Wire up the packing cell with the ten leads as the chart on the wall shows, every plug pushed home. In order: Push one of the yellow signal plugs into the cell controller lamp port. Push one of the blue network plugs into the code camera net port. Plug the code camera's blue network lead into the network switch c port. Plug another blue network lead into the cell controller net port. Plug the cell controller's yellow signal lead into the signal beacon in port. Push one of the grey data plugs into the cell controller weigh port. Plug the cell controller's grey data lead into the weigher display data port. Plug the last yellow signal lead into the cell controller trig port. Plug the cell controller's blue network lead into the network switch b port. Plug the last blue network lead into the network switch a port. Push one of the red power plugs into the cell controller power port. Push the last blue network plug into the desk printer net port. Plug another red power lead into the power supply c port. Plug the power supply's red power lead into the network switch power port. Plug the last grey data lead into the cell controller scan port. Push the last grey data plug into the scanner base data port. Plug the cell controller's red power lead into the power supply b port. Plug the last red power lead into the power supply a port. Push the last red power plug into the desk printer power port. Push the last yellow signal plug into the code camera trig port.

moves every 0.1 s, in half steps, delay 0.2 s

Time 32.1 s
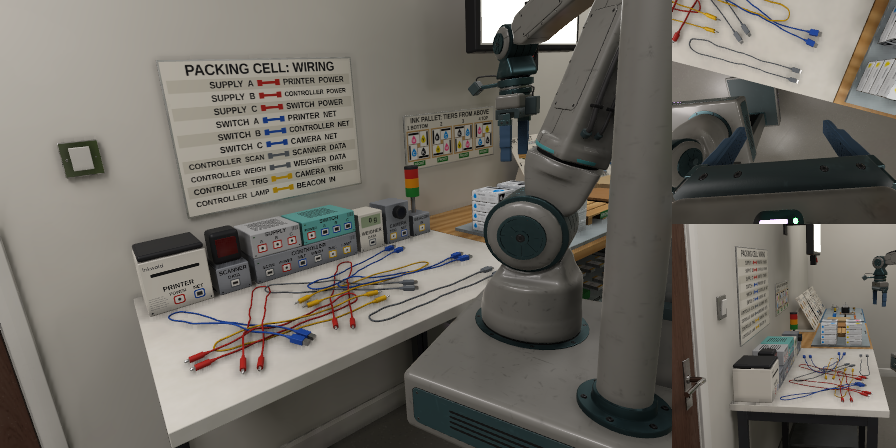C515 R595529470500600501563499578110e600457383

hold
B500500497
B500500489
B500500477
B500500465
B500500455
B500500447
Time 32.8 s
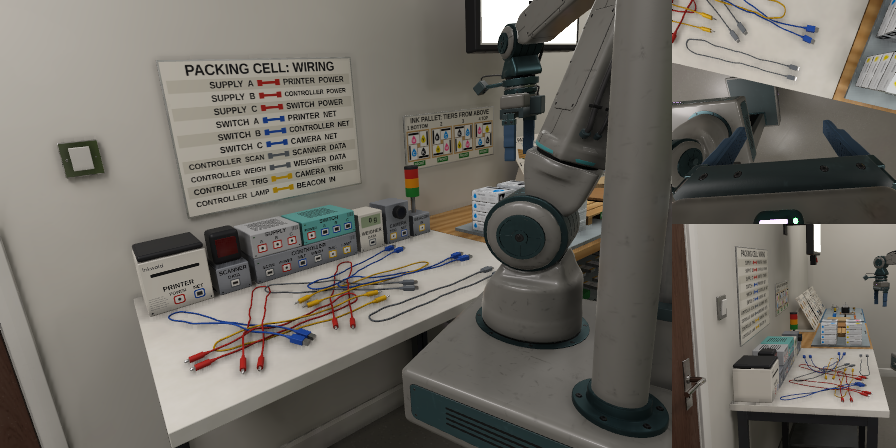C515 R599529470500600501566499575110e600457383

R503500499 B500500439
B500500432
B500500426
B500500422
B500500420
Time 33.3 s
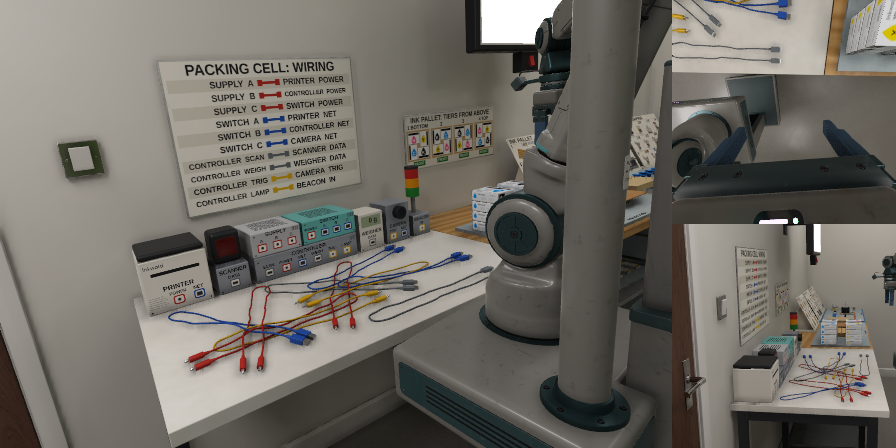C515 R616529464500600500581499559110e599457379

B500500419
B500500419
B500500421
B500500425
B500500431
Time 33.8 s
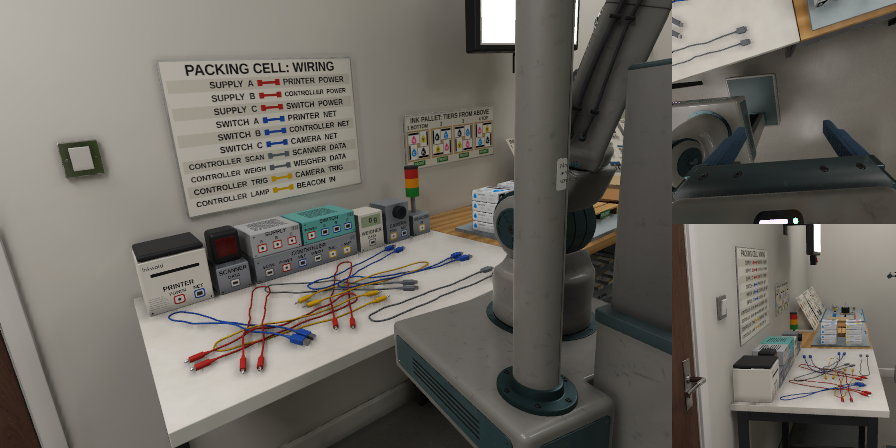C515 R637529450501600500594499533110e595457374

B500500438
B500500447
B500500456
B500500466
R499500503 B500500476
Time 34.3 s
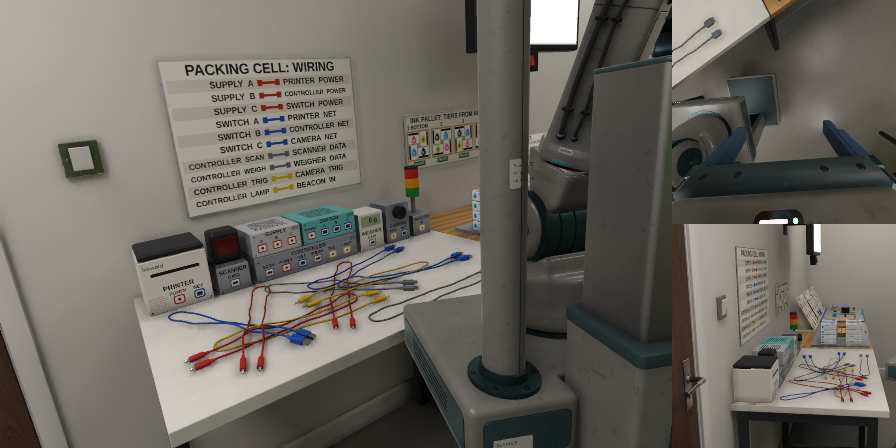C515 R650529435501600500599499510110e592457371

B500500487
B496500498
B483500508
B468500515
B458499518
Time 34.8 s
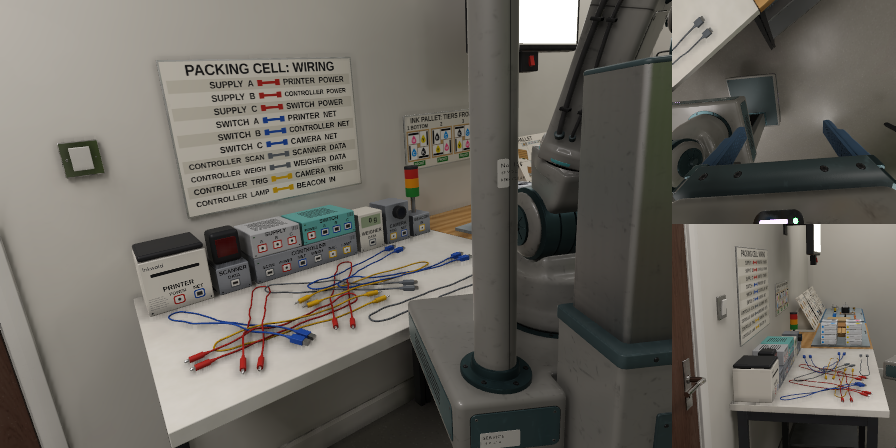C515 R653529431501600500600499504110e591457370

B458499517
B469500513
B486500506
B498500507
B503500517
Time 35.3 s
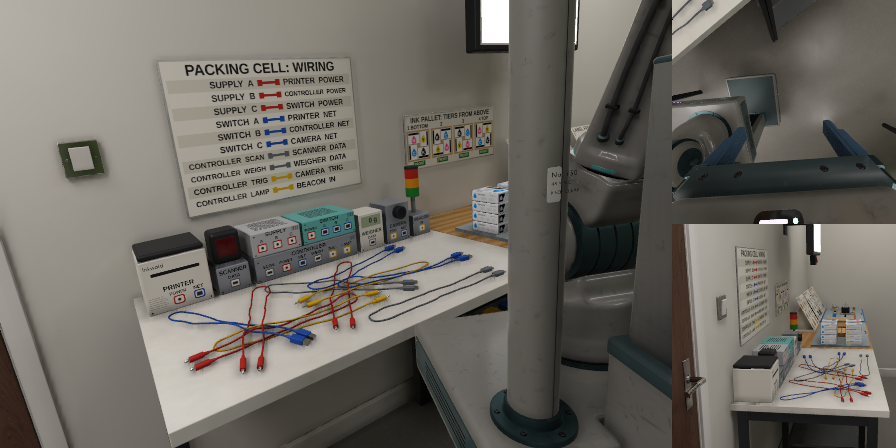C515 R652529415501600501600499509110e593457352

B503500531
B503500545
R499500502 B503500555
B503500564
B504500571
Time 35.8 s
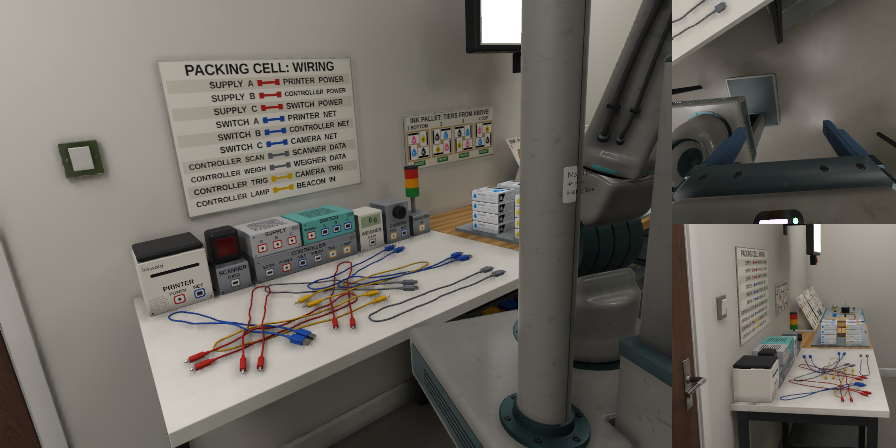C515 R646529423501600500598499520110e594457353

B504500575
B504500578
B504500578
B505500576
B505500571
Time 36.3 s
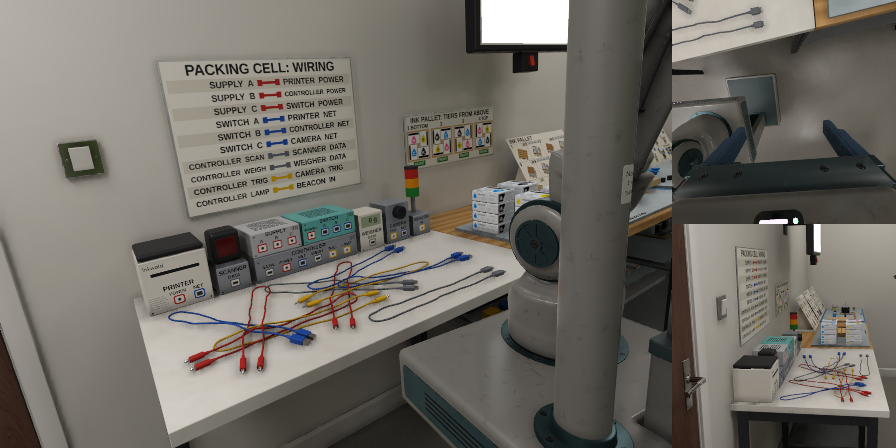C515 R628529441500600500589499545110e597457358

B504500565
B503500556
B502500545
B502500533
B501500520
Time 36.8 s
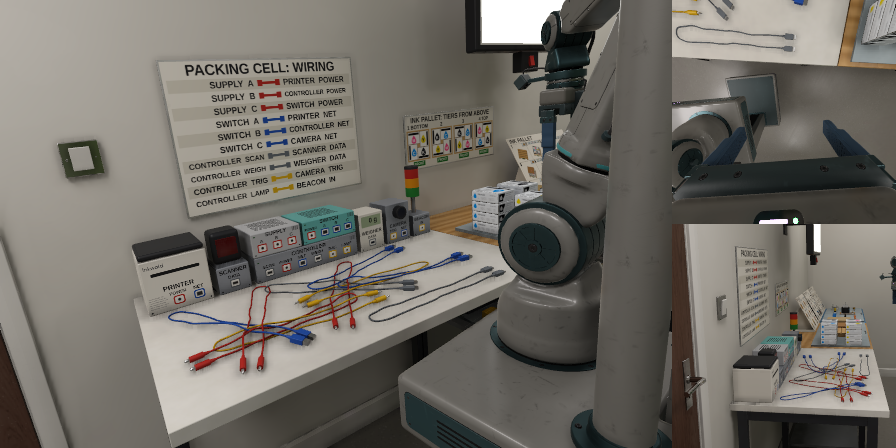C515 R609529451500600500576499565110e598457364

hold
R503500499
hold
hold
hold
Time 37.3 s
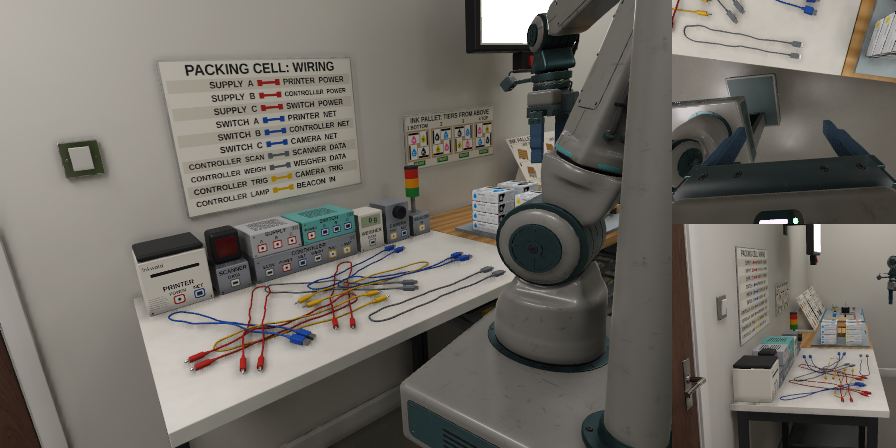C515 R605529453500600500572499569110e598457366

R498500499
R484494498502502501500
R465488496503502503500
R433480490508504507500
R404472488511508511500
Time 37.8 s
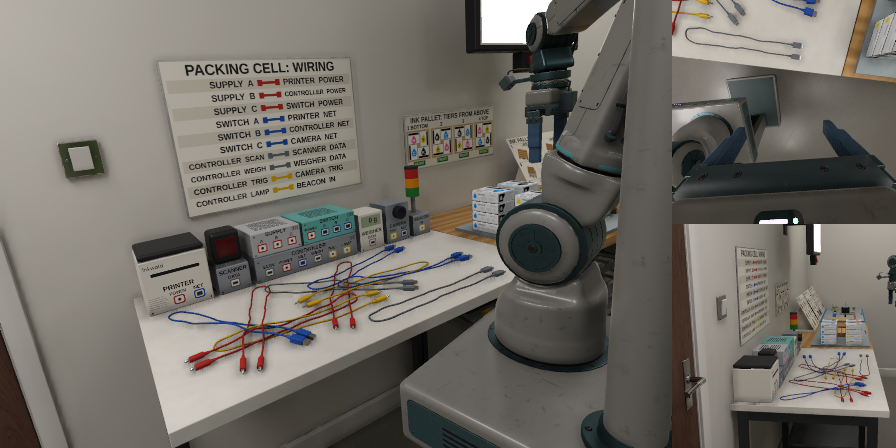C515 R603528453500600501573499568110e599457365

R384468484513510511500
R373470485514510514500e486506463
R370476483514510514500e463500463
R367480484514512514500e465500468
R365484484517510513500e472502472
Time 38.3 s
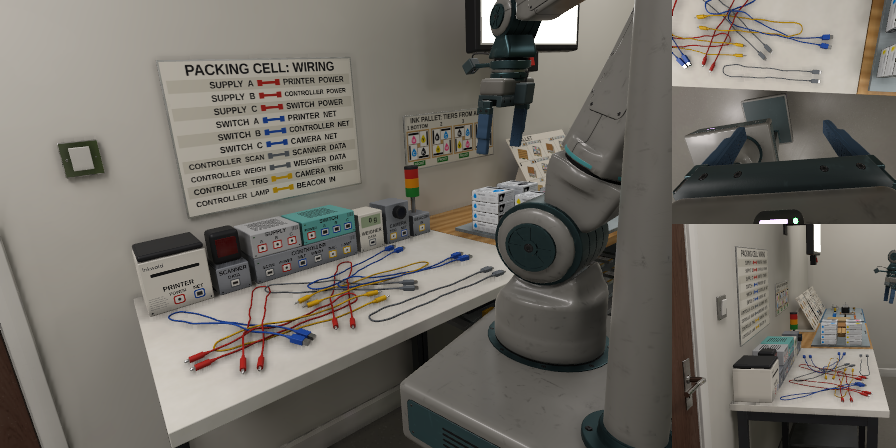C515 R575521449491599513578499562110e599460356

R367488484517510513500e480502480
R374494483515510512500
R388498486513510511500
R418500491511506511500
R446502495508504507500
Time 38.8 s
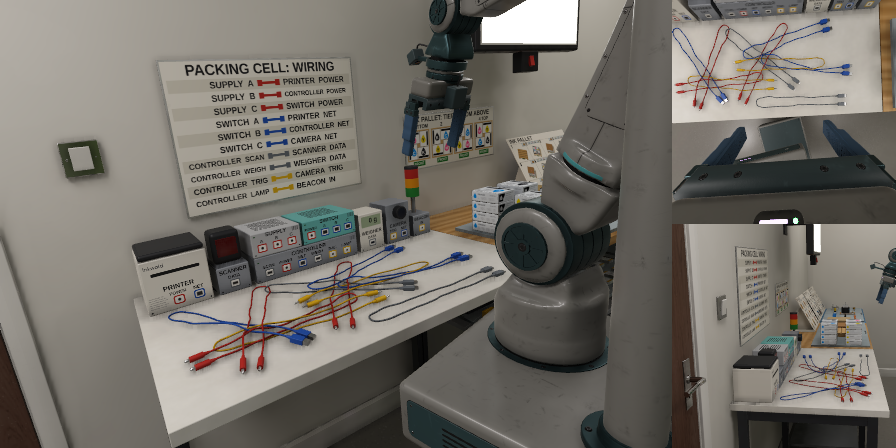C515 R541518444483594528584499554110e592460350

R475500497
R492500499
hold
hold
R492508505500492500460
R479518511500482500460
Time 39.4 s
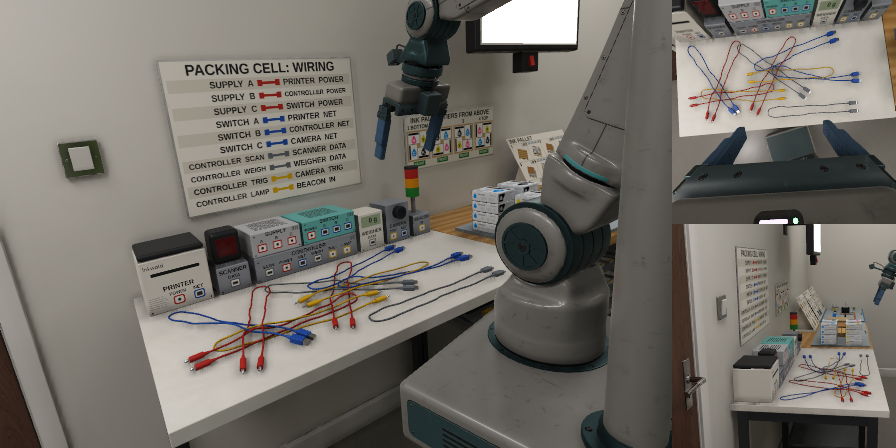C515 R531518443480592533586500552110e590460350

R460536521501468503460
R442552529501454503460
R432566534503444503466
R425572536503440503500
R423574535503438503500
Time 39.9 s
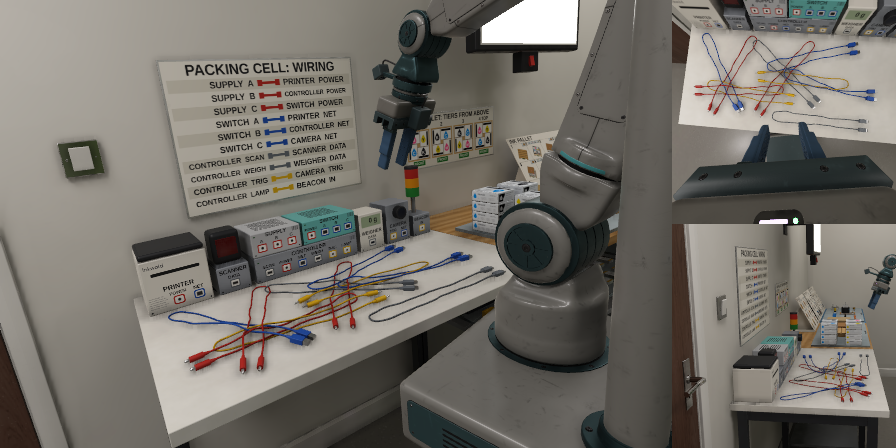C515 R523525447473592528572500570030e589456360

R424578538502438505500
R424580538502440505500
R426582536502440505500
R426584536502440505500
R426586536500442504500
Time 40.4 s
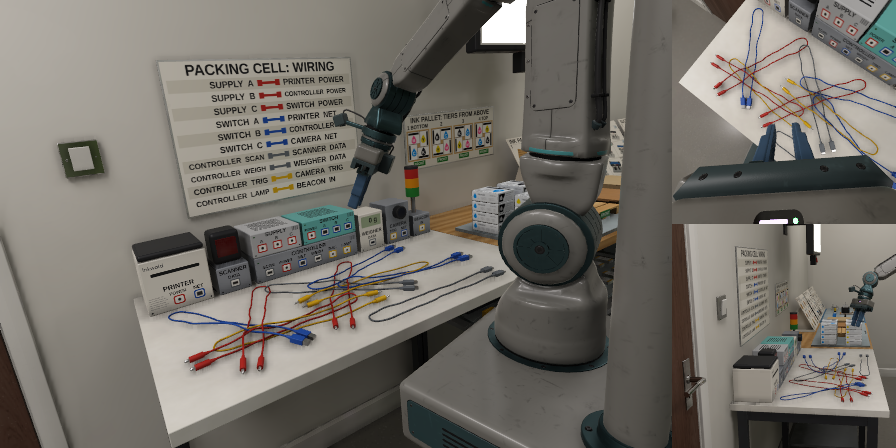C515 R502546456459591510523500597022e571451387

R427588535500442504500
R429590535500442504500
R430590533500444506500
R432592532498446506500
R440590529499452504500
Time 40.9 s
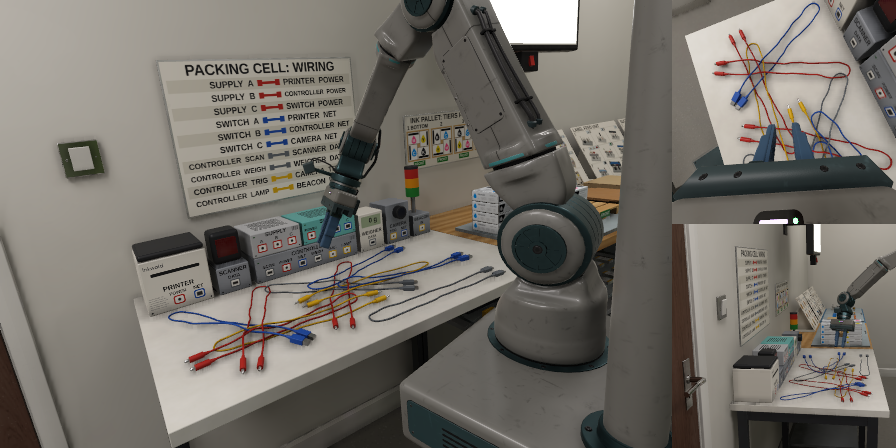C515 R483569465458590487469500595022e540461413

R450582524499460504500
R468562516499474502500
R485542507499488502500
R495520502
hold
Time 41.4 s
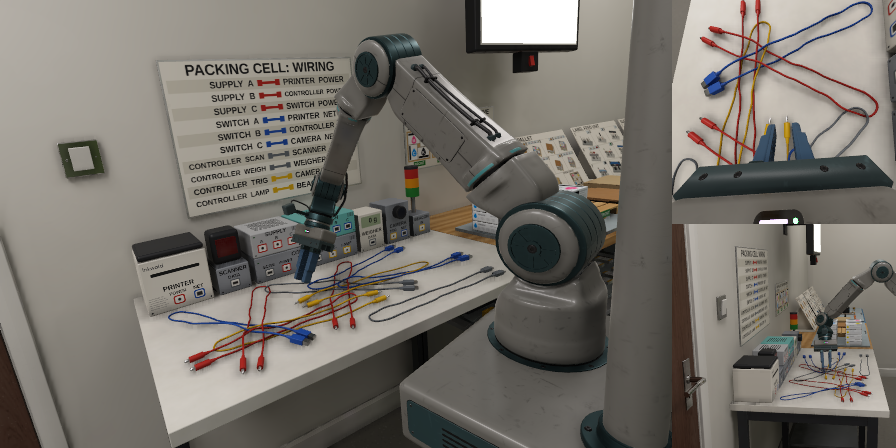C515 R469591472465588469435500576022e523480434

R500500500502500501500
hold
hold
R503506499500506500497
R504516500500510500497
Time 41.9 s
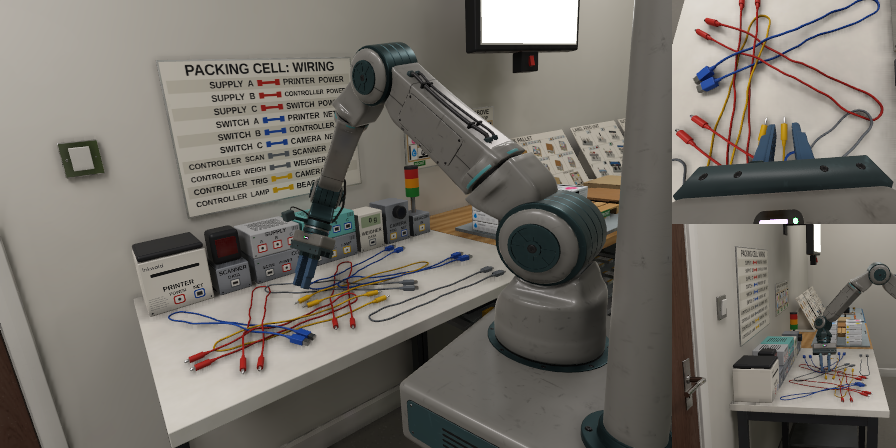C515 R468594472465588469433499575022e523482436

R505532498500512500500
R505542498501512498500
R503536499
R500520500
R500510500
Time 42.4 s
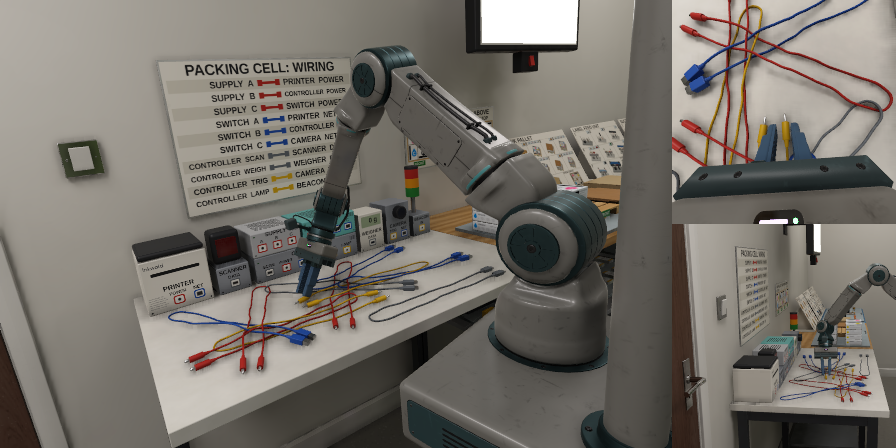C515 R469600472463589472440500580019e522484437

hold
R500502500500500500481
hold
hold
hold
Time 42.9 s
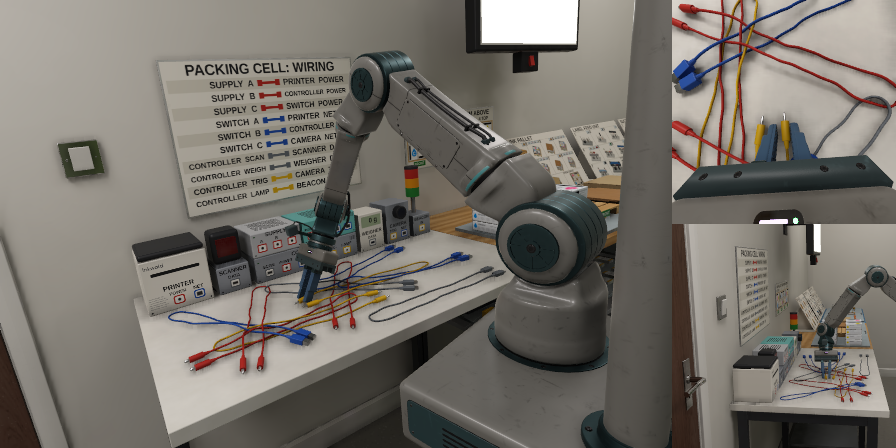C515 R469603472463589473440499580011e522485438

hold
hold
hold
hold
hold
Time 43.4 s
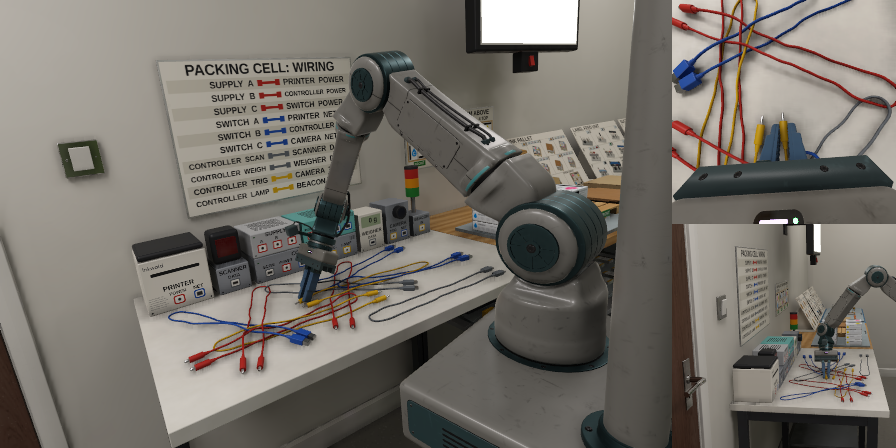C515 R469603472463589473440499580011e522485438

hold
R500488500
R502470501500502500500
R504440506500506500500
R511418515500512500500
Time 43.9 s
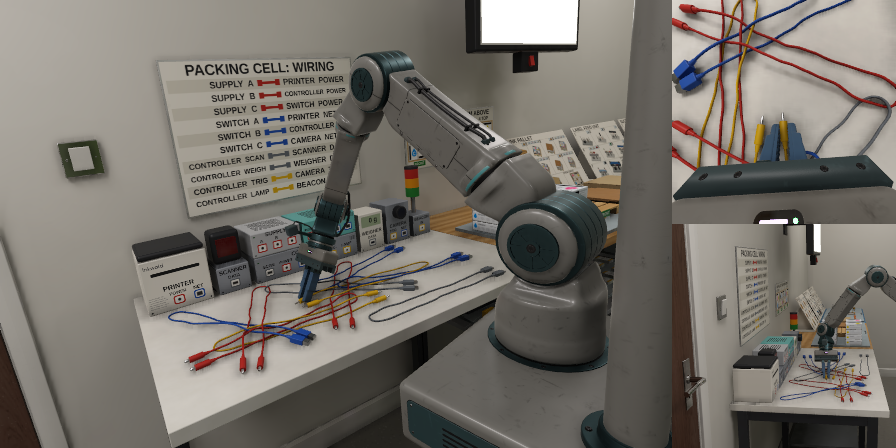C515 R469602472463589473440499580011e522485438

R526414533499528502500
R539422551499544504500
R549442568499558504500
R554462574499564502500e528476483
R557478577499566502500e519484488
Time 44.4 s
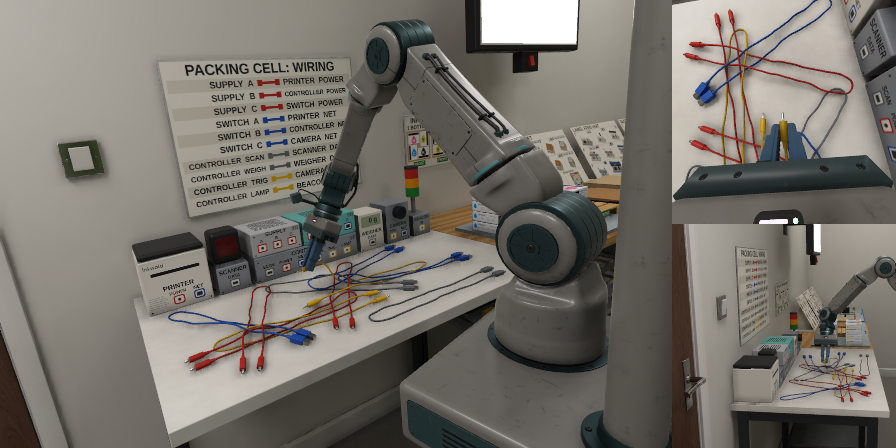C515 R474583479456588481458499591011e531474431

R558488579499568502500e517488496
R560498580501568503500e512494502
R558508579501568503500e506502507
R557520577501568503500e500510513
R557530577501568503500e493516519
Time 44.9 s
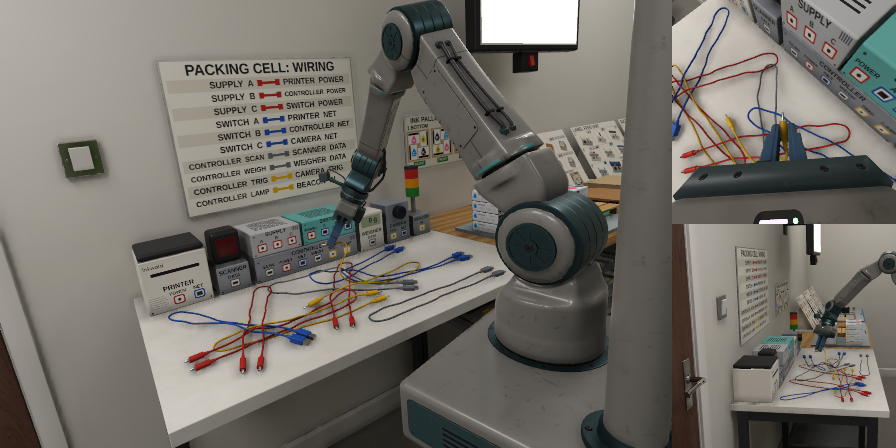C515 R489577500451587510519499598011e536470429

R557540577504566501500e488522527
R553546575504562501500e483530534
R538556574502554501500
R521560574502542501500
R499554564502526501500
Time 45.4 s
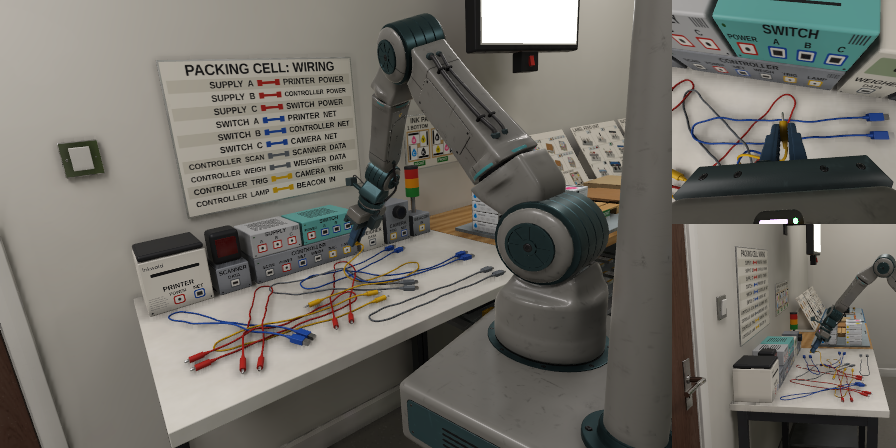C515 R504585520464585538572500569011e534475435

R486540548502512501500
R483520534
R485506522
R491500512
hold
